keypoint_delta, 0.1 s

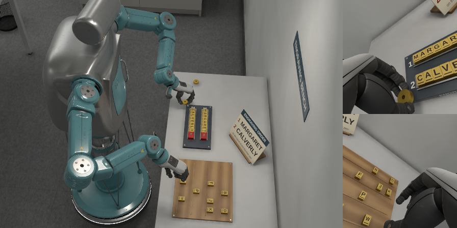R 22 1470 894, 0 100 0, 95 0 -32, 21, tips 15 22 124, 15 72 126, 6 43 74. L 68 1587 1396, -1 100 0, -95 -1 -31, 20, tips 15 -28 124, 24 -63 125, 7 -63 126. Base. Camera 2446, 0 77 64, 100 0 0

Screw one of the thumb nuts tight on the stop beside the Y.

R500500500504500498495500501t500500500i500499500m500500500 L505498447518500502487500498t501488497i499507498m500507498 B500500500
